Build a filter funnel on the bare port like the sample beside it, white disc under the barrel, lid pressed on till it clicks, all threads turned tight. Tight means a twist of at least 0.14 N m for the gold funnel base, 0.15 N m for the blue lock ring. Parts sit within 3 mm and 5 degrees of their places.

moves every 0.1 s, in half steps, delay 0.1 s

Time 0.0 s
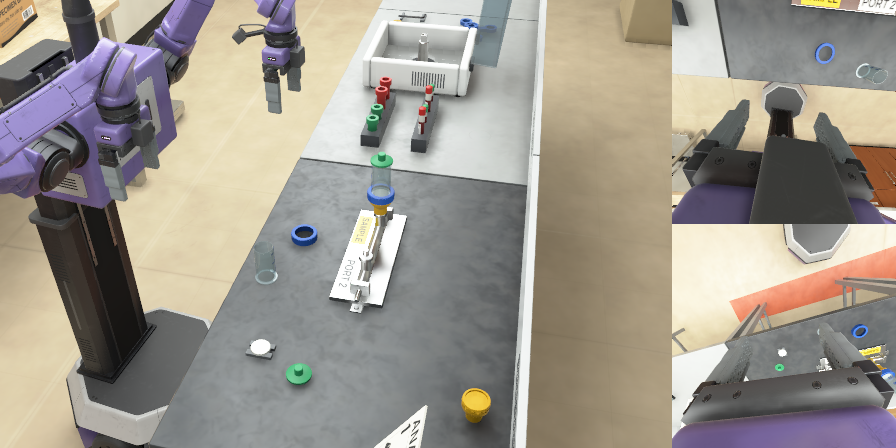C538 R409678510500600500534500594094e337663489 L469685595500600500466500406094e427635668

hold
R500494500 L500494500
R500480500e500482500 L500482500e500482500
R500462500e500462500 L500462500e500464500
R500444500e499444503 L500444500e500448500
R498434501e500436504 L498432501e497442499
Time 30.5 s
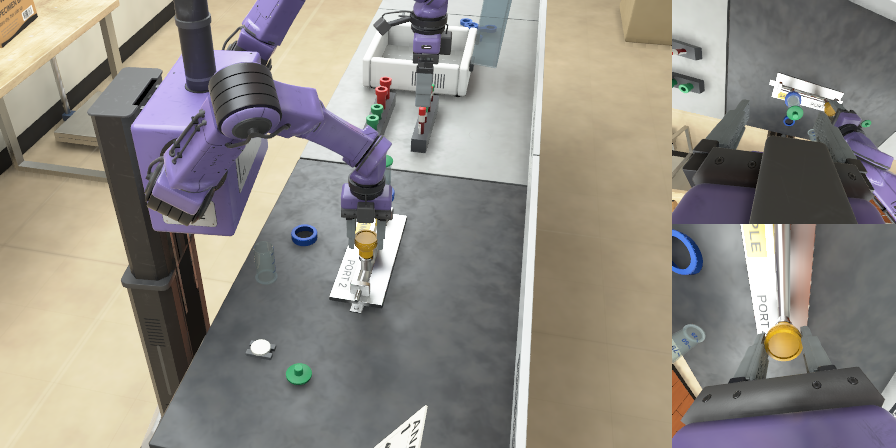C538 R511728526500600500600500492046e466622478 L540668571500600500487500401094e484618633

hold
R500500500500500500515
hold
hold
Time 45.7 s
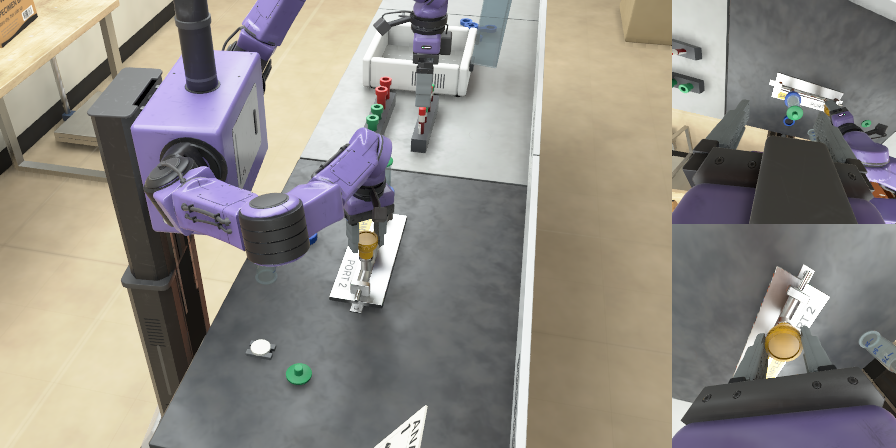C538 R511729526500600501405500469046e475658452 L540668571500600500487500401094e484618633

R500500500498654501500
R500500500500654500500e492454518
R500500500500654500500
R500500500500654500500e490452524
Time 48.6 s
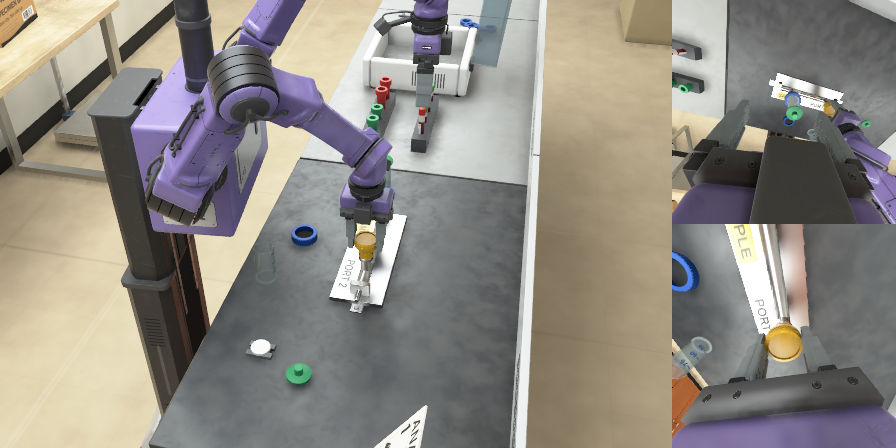C538 R511729526500600500597500475047e464618486 L540668571500600500487500401094e484618633

R501498497500510500500
hold
hold
hold
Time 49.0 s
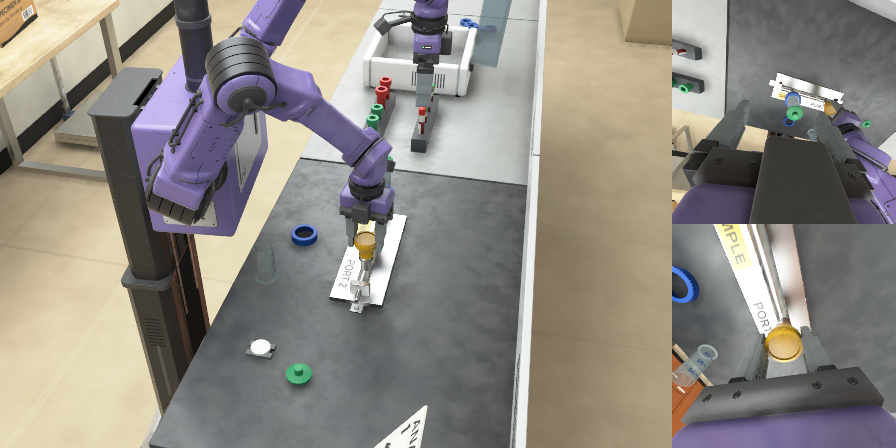C538 R511729526500600500595500468046e463617488 L540668571500600500487500401094e484618633

R500498500500502500514
hold
hold
R500500500
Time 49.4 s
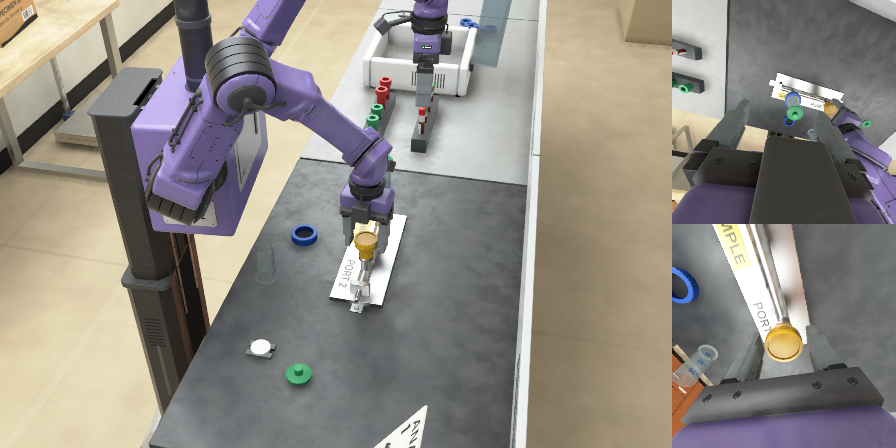C538 R511729526500600500595500468060e463617488 L540668571500600500487500401094e484618633

hold
R500490500
R499480498
R499462498
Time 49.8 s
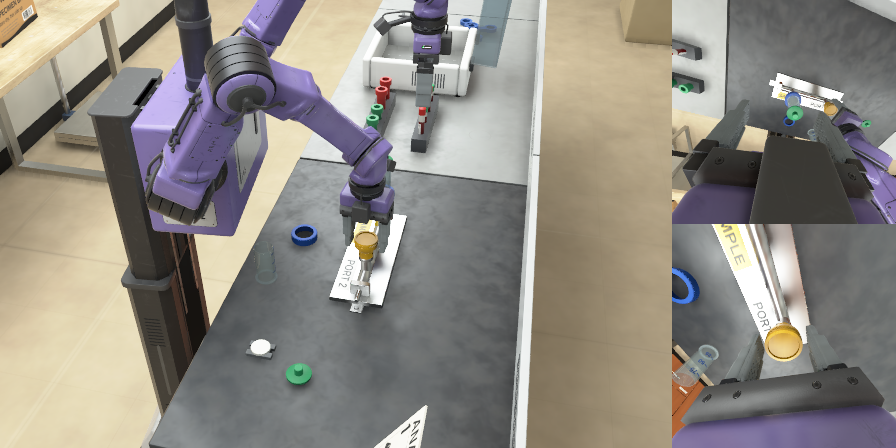C538 R511729526500600500595500467060e463617488 L540668571500600500487500401094e484618633

R499448494
R496440477500498500500
R493440456500496500500
R491442431500492500500
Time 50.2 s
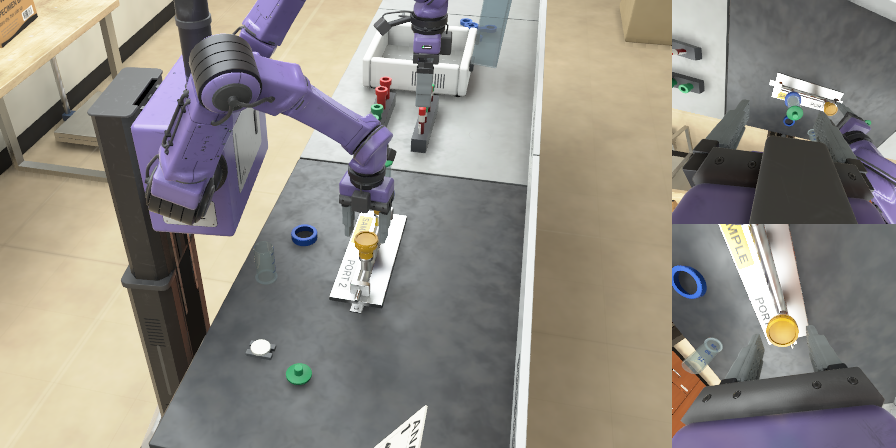C538 R511721524501600500595499468060e458615486 L540668571500600500487500401094e484618633

R489446419500492500500
R489456419498492501500e442506438
R489466428498492501500
R493478447
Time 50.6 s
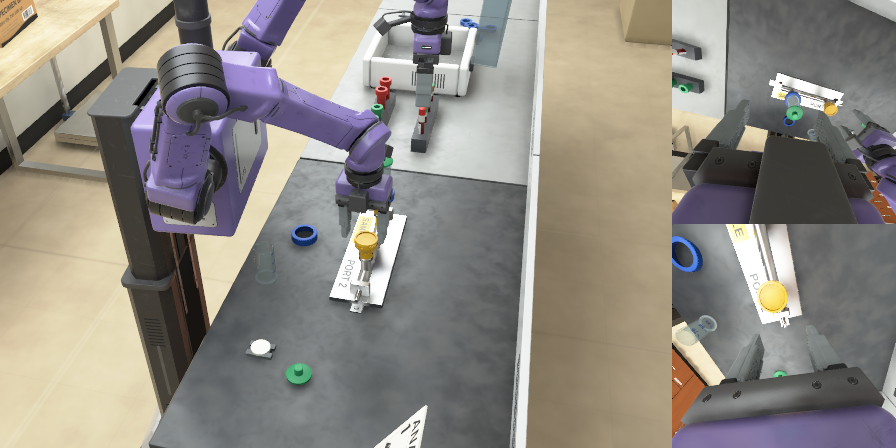C538 R509713513501600500596499472060e448614477 L540668571500600500487500401094e484618633

R495486464498494501500
R497492479e489508481
R499496489
hold
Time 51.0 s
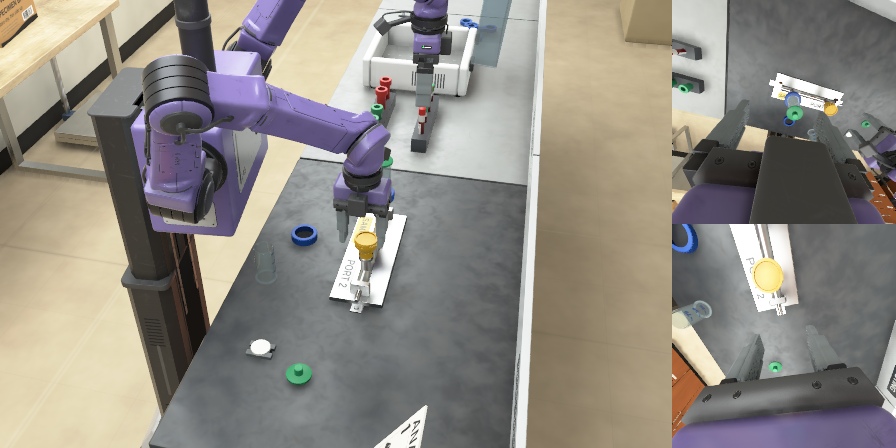C538 R509710507501600500597499475060e444616471 L540668571500600500487500401094e484618633

hold
hold
hold
B496500500
B486500500
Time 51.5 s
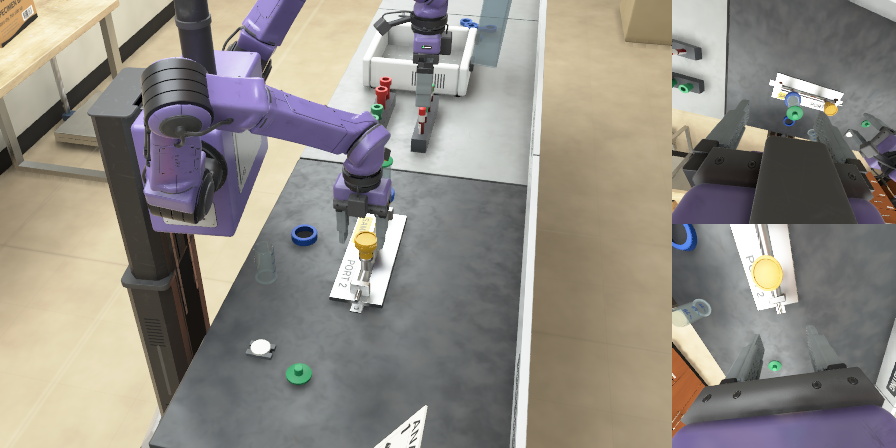C538 R509710506501600499597499475060e444616470 L540668571500600500487500401094e484618633

B471500500
B457500499
B447500499
B441500499
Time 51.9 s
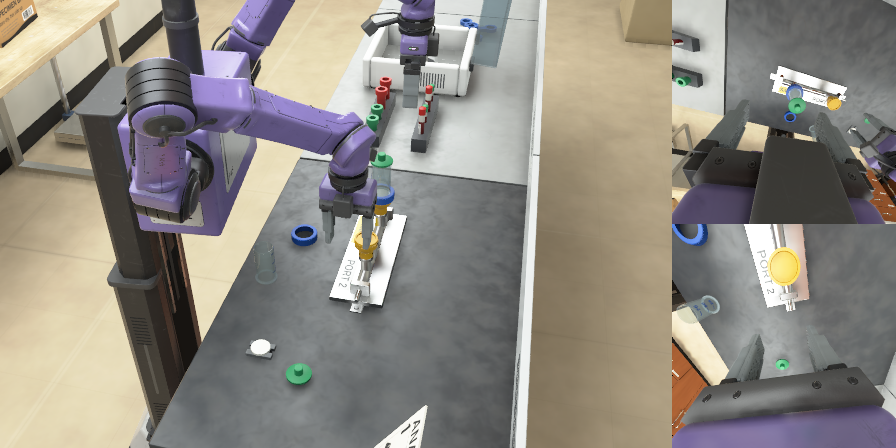C538 R499711507500600499597500475060e433616472 L531669572499600500487500401094e473618635

B441500499
B445500499
B453500500
B465500500
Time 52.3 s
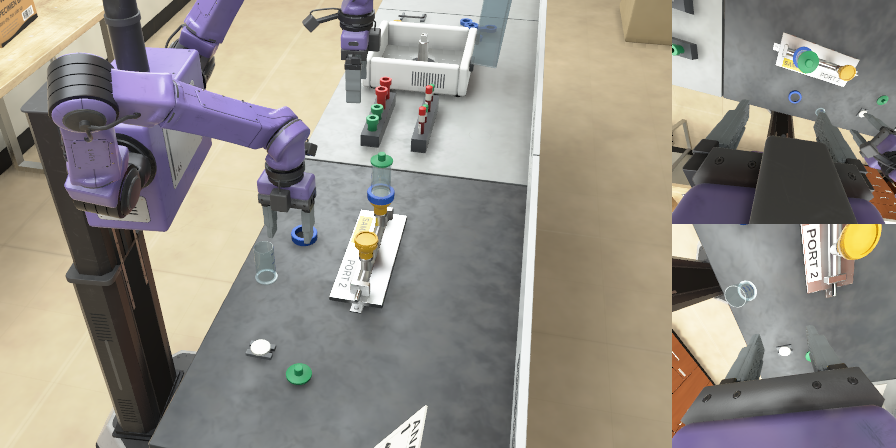C538 R472710511501600499597499475060e408616475 L504668575500600500487500401094e449618638

B480500500
hold
hold
hold
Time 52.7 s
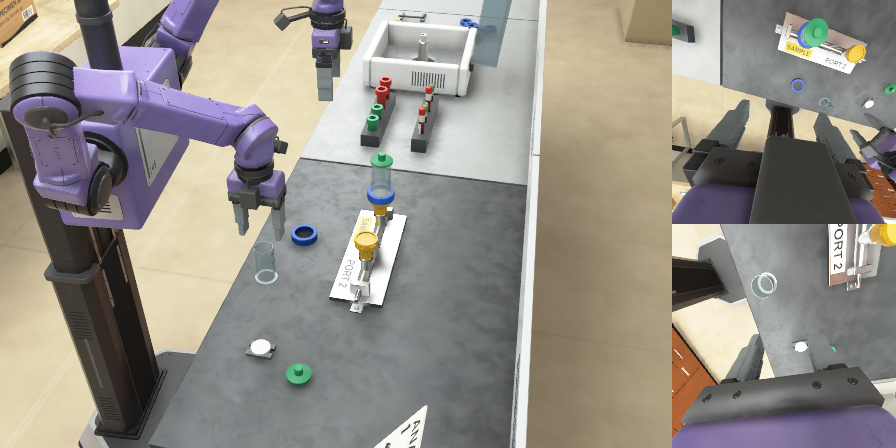C538 R462710512501600499597499475060e398616476 L494668577501600500487500401094e439618639

hold
hold
hold
hold
